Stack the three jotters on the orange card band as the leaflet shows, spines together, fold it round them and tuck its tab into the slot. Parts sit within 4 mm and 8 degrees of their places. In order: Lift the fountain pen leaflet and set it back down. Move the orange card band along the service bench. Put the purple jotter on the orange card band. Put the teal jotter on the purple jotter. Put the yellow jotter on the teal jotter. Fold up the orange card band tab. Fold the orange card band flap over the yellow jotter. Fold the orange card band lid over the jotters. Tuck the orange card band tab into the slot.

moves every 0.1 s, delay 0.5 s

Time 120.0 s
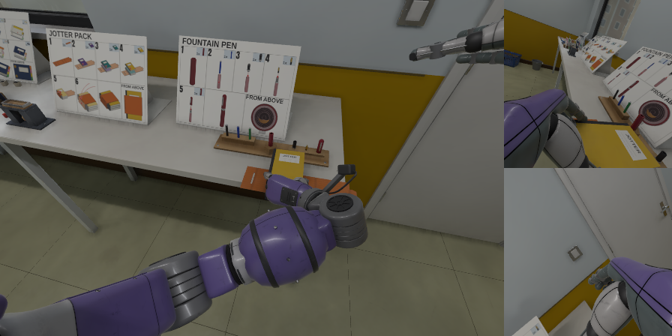C546 R570528339453541579586500551096t515488623i521605624m504606626r488607622e621534240 L522609349516560578598502478058t516503625i516404627m506455563r490457556e472595280 E514546

L500512500
L500509499501500500500
L500505499
hold
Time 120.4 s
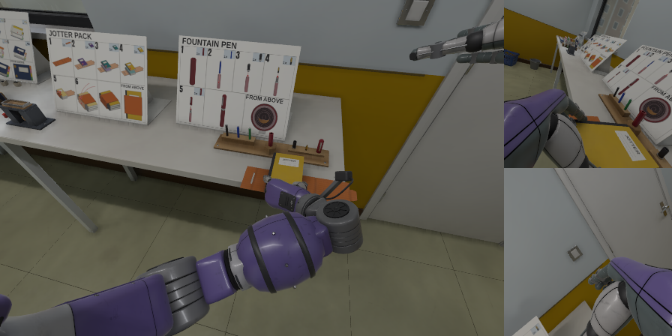C546 R570528339453541579586500551096t515488623i521605624m504606626r488607622e621534240 L522613349518559579597502477058t516503625i516404627m506455563r490457556e471596278 E514546

Lt501460498
hold
Lt501469500i501531501
Lt500490501i500510501
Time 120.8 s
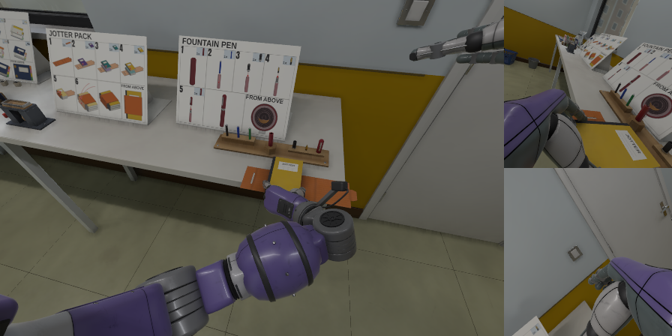C546 R570528339453541579586500551096t515488623i521605624m504606626r488607622e621534240 L522617348518557580597502476058t516503625i516404627m506455563r490457556e471598275 E514546

Lt500501500i500499500
Lt500501500i500499500
Lt500501500i500499500
Lt500501500i500499500
Lt500506499i500497499m500500502r500501501
Lt500507498i500495498m500501506r500502505
Lt500505499i500494498r500501505
Lm500500506r500501505
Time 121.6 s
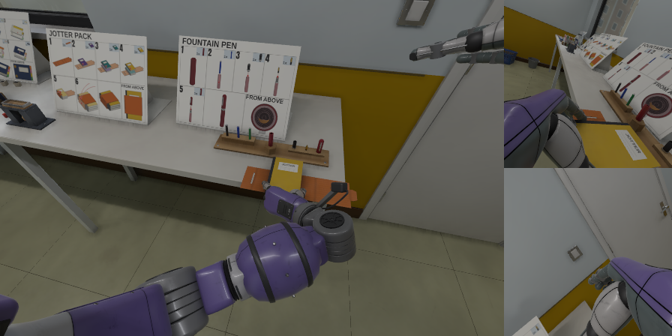C546 R570528339453541579586500551096t515488623i521605624m504606626r488607622e621534240 L522618348518557580597502476062t516505624i516401626m506455563r490457556e471598275 E514546

Lm500500506r500501505
hold
Lm500500503r500501503
hold
Lm500500501
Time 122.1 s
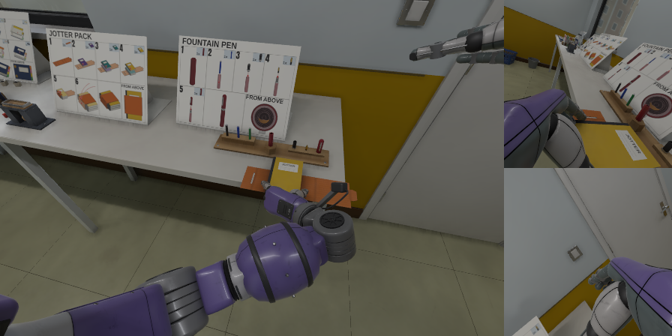C546 R570528339453541579586500551096t515488623i521605624m504606626r488607622e621534240 L522618348518557580597502476070t516512623i516399625m506456568r490458560e471598275 E514546

Lr500500501
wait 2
Ri499500500m500494500r500498500
Ri497500500m500469495r500479501
Ri495500500m501445474r501447487
Ri495500499m502448456r502437457
Rm504470459r502457447
